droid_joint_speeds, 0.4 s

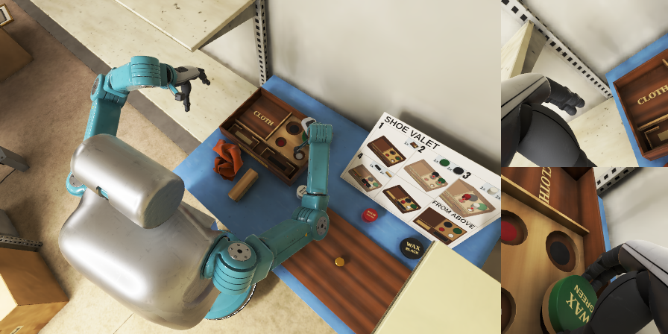R joints 59 25 -27 82 42 -76 -22, 663 -221 56, 13 -15 -98, 75 66 0, 63, tips 16 8 124, 21 86 125, 4 85 125. L joints 106 32 -54 115 69 -115 70, 500 132 326, 0 0 -100, -100 0 0, 96, tips 15 12 123, 21 -106 124, 4 -106 125. Torso joints 198. Base. Camera 123 -355 987, 31 28 -91, 47 -87 -11

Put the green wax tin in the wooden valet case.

[0.04, -0.02, 0.00, -0.13, 0.00, 0.04, -0.04, 0.50, 0.000, 0.000, 0.000, 0.000, 0.000, 0.000, 0.000, 0.000, 0.000, 0.00, 0.00, 0.00, 0.00, 0.00, 0.00, 0.00, 0.00, 0.000, 0.000, 0.000, 0.000, 0.000, 0.000, 0.000, 0.000, 0.000, 0.000, 0.000, 0.000, 0.000]
